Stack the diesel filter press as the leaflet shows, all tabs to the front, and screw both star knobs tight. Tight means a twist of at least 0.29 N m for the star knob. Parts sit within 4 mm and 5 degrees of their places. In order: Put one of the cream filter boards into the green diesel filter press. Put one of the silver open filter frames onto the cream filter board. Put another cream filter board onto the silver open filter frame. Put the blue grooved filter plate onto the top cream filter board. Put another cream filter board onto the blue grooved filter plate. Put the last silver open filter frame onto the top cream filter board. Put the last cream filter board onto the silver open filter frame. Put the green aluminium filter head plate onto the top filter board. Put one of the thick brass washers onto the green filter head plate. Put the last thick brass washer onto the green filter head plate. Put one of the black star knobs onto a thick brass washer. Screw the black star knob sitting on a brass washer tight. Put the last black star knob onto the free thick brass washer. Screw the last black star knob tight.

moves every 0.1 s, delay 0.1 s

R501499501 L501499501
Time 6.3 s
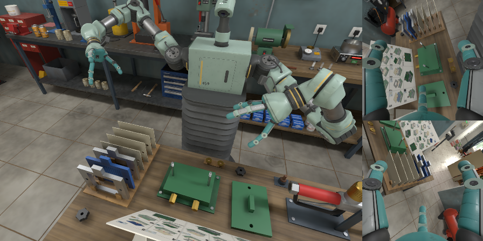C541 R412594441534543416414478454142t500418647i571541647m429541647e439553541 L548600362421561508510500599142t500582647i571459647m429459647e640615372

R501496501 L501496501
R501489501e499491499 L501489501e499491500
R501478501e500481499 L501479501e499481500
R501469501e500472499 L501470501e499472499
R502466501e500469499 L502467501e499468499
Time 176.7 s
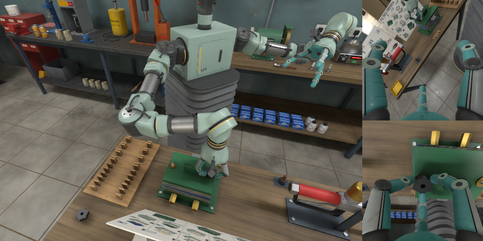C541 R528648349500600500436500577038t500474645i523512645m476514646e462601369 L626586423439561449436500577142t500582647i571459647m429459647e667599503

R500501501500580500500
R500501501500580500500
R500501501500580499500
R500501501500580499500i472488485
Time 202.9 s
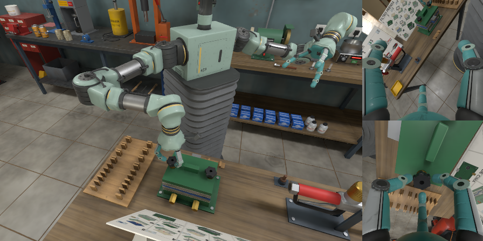C541 R492644360500600500462500407048t500467647i527516646m472515647e426581384 L626586423439561449436500577142t500582647i571459647m429459647e667599503

R499499501499419500500
R499499501499419500500
R499499501499419500500
R500499501500418501500e504503497
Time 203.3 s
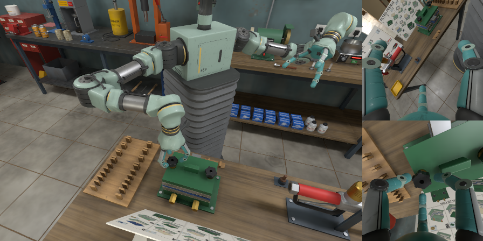C541 R492644360500600500546500411052t500466646i529517646m470517647e426583384 L626586423439561449436500577142t500582647i571459647m429459647e667599503

R500499501500418501500
R500499501500418501500
R500499501500419500500
R500499501500419500500
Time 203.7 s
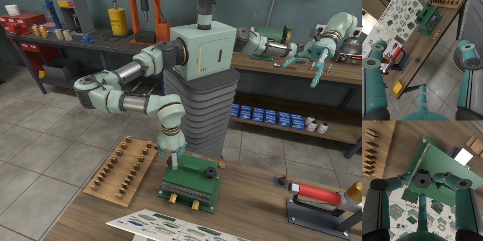C541 R492644360500600500598500479052t500466646i530517646m470517647e426584384 L626586423439561449436500577142t500582647i571459647m429459647e667599503

R500499501500419500500
R499499501499419500500
R499499501499418500500
R499499501500418500500
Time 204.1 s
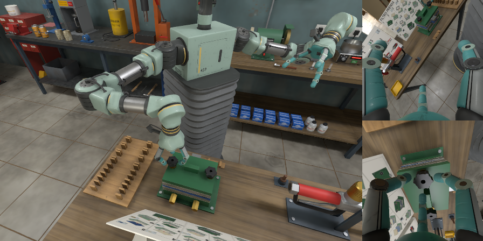C541 R492644360500600500579500561052t500466646i530517646m470517647e426586384 L626586423439561449436500577142t500582647i571459647m429459647e667599503

R500498501500418500500
R500498501500419501500
R500499502500419500500
R500499501499419500500
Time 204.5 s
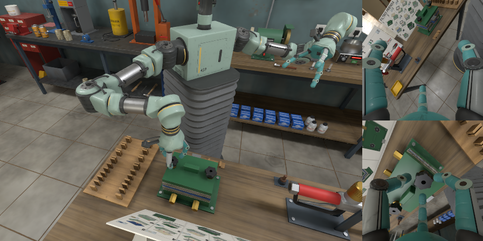C541 R492644360500600500504500600052t500466646i530517646m470517647e426589384 L626586423439561449436500577142t500582647i571459647m429459647e667599503

R500501501499419500500
R499503501499422500500
R499503501500443500500
R499502501500466500500
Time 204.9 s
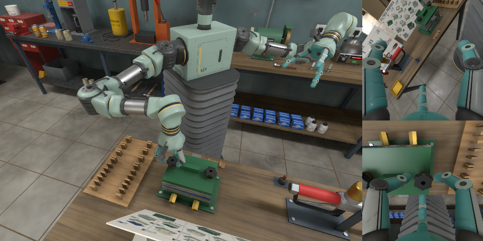C541 R492644360500600500427500568052t500466646i530517646m470517647e426591385 L626586423439561449436500577142t500582647i571459647m429459647e667599503

hold
hold
hold
hold
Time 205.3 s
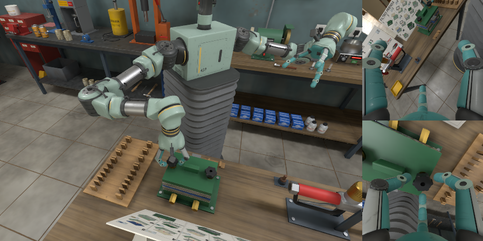C541 R492645360500600500410500543052t500466646i530517646m470517647e426593385 L626586423439561449436500577142t500582647i571459647m429459647e667599503

R500503501t500504500i497498500m504498500
R499507501t500512500i490494500m510494500
R499508501m510494500
R499505501500504500500t500506498i492496497m508495497
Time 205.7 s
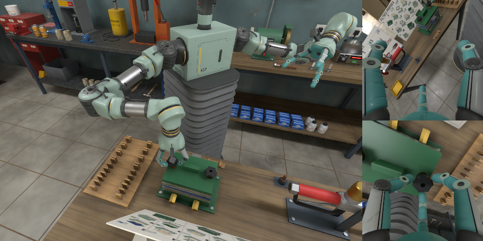C541 R492646360500600500410500543039t500474647i524514647m476514647e426593385 L626586423439561449436500577142t500582647i571459647m429459647e667599503

R500502501500525500500t500511495i484491492m517490492
R500501500500548500500t500517492i479488488m523487487
R500500500500568500500t500513495i483491492m518489491
R499500500500577500500t500514494i480490490m521487489
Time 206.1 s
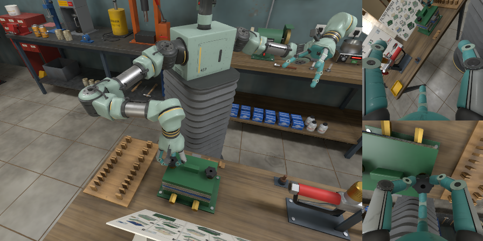C541 R492648361500600500425500567031t500478645i521511645m479513646e426593385 L626586423439561449436500577142t500582647i571459647m429459647e667599503

R499500500500580500500t500516492i477488487m523485486
R499499500500581500500t500519491i474486485m526484484
R500499501500581500500
R500499501500581500500t500518491
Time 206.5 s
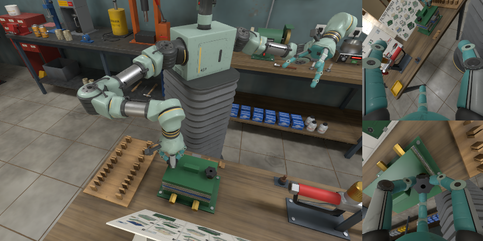C541 R492648360500600500501500600030t500478645i521511645m480513645e426591385 L626586423439561449436500577142t500582647i571459647m429459647e667599503

R500499501500581500500
R500499501500581499500
R500499500500581499500
R500499500500582499500i473488485m524483485
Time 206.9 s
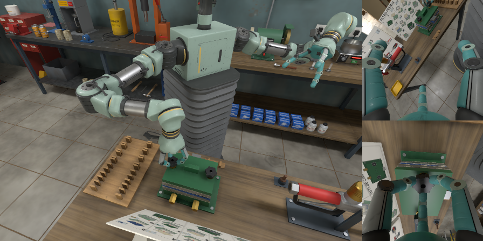C541 R492648360500600500577500564030t500478645i521510645m480513645e426589385 L626586423439561449436500577142t500582647i571459647m429459647e667599503

R501499500500582500500
R501499500500582500500
R501499500500581500500
R500499500500581499500
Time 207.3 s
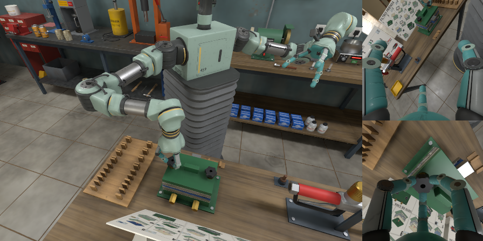C541 R492648361500600500598500482030t500478645i521510645m480512645e426587384 L626586423439561449436500577142t500582647i571459647m429459647e667599503

R500499500500581499500
R500499500500581499500
R500499500500582500500
R500499500500582500500
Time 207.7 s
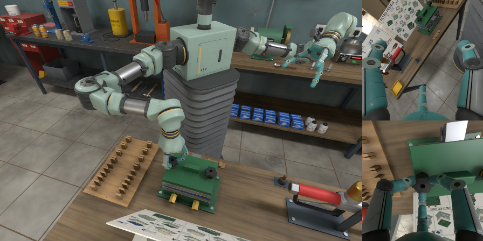C541 R492648361500600500550500414030t500477645i520510645m479511645e426586384 L626586423439561449436500577142t500582647i571459647m429459647e667599503

R500499500500582500500
R500499500499581500500e503492497
R500499500499581500500
R500499500499577500500
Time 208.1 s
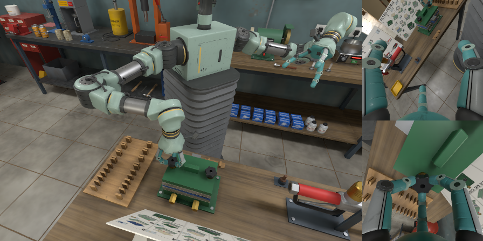C541 R492648361500600500466500406030t500477645i520510645m479511645e426584384 L626586423439561449436500577142t500582647i571459647m429459647e667599503

R500499500500557500500
R500499500500534500500
hold
hold
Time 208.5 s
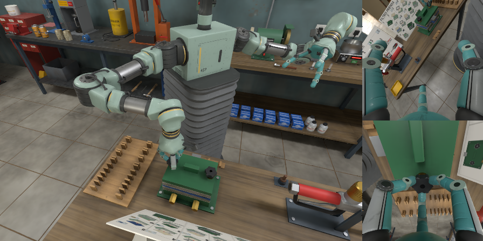C541 R492648361500600500419500441030t500477645i520511645m479511645e426582384 L626586423439561449436500577142t500582647i571459647m429459647e667599503

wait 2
Rt500515493i481491490m520489489
R500497500t500505498i493497497m507496497
R500494500t500499500i501500500m499500500
R500490500499495500500t500498500i502501500m499501500
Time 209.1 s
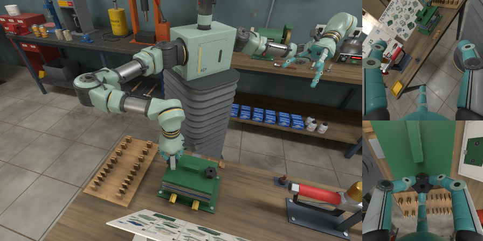C541 R492648361500600500418500443032t500476645i520511645m478511646e426582384 L626586423439561449436500577142t500582647i571459647m429459647e667599503

R500488500499475499500t500497500i502501500m498501500
R500487500500452500500t500497500i503502500m498502500
R499492501500433500500t500493500i507504501m495504500
R499495502500423501500t500493501i507504501
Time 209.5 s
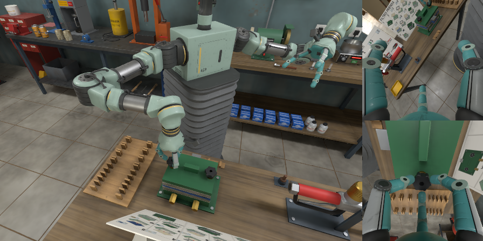C541 R492645360500600500437500422039t500472646i523513645m475513646e426581384 L626586423439561449436500577142t500582647i571459647m429459647e667599503

R499498501500420500500i505504501m496503500
R499499501500419500500
R500499501500419500500t500499500
R500499501500419500500i501501500
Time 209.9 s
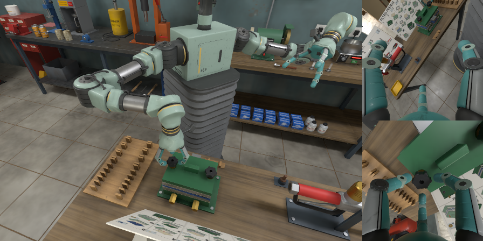C541 R492644360500600500517500401051t500466646i529517646m470516646e426583384 L626586423439561449436500577142t500582647i571459647m429459647e667599503

R500499502500419501500
R500499501500419500500
R499499501499418500500
R499499501500418500500
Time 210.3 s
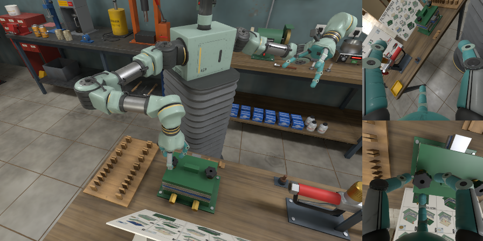C541 R492644360500600500586500449052t500466646i530517646m470517646e426585384 L626586423439561449436500577142t500582647i571459647m429459647e667599503

R499499501499418500500
R500499501500419501500
R500499501500419500500
R500498501500419500500
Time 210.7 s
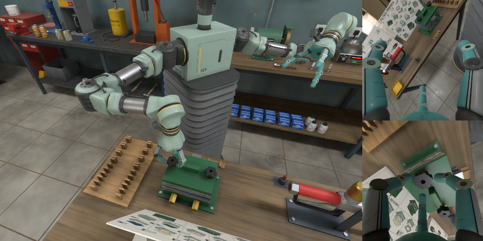C541 R492644360500600500594500534052t500466646i530517646m470517646e426587385 L626586423439561449436500577142t500582647i571459647m429459647e667599503

R500498501500419500500
R500499501499418500500e502505499
R499499501499418500500
R499499501499418500500
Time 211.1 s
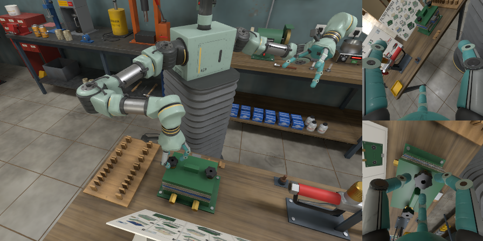C541 R492644360500600500535500594052t500466646i530517646m470517646e426589384 L626586423439561449436500577142t500582647i571459647m429459647e667599503

R499498501500419500500
R500499501500419500500
R500501501500419500500
R500503501499423500500
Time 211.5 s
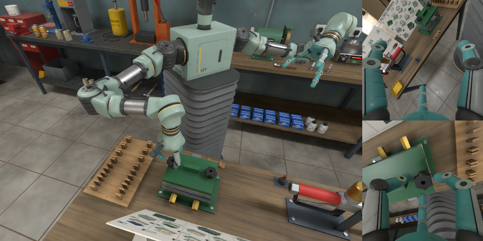C541 R492644360500600500451500587052t500466646i530517646m470517646e426591385 L626586423439561449436500577142t500582647i571459647m429459647e667599503

R499504501499443500500
R499502501499466500500
hold
hold
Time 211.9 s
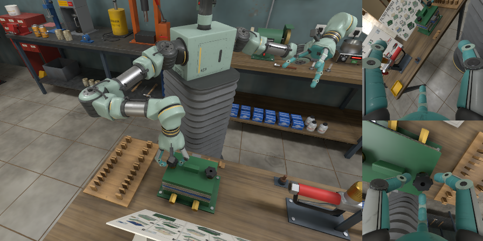C541 R492645360500600500410500544052t500466646i530517646m470517646e426594385 L626586423439561449436500577142t500582647i571459647m429459647e667599503

hold
hold
R500503501t500504500i497498500m503499500
R500507501t500511500i490494500m510495500
R500508501t500511500
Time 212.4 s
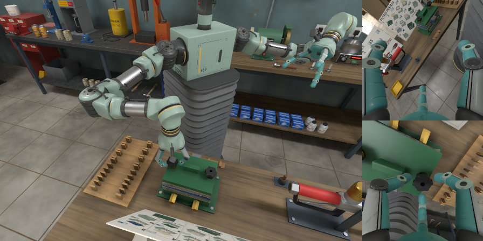C541 R492646360500600499409500542051t500467646i529517646m471516646e426594385 L626586423439561449436500577142t500582647i571459647m429459647e667599503

R500505501500504500500t500502499i497498499m503499499
R499502501500524500500t500508497i489494495m511494495
R499500501500548500500t500516493i480488489m521487489
R499500501500568500500t500519492i478487488m523485488
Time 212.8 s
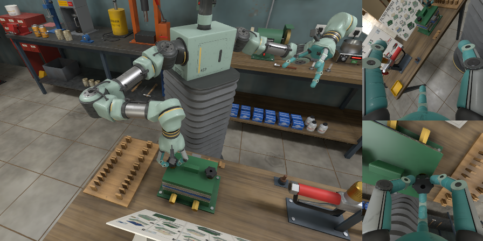C541 R492648360500600500412500547034t500475645i521512645m478514645e426595385 L626586423439561449436500577142t500582647i571459647m429459647e667599503

R500499501500577500500t500513494i483491491m518489491
R500499501500580499500
R500499501500581499500
R500499501500582499500t500514494i481490491m518487491
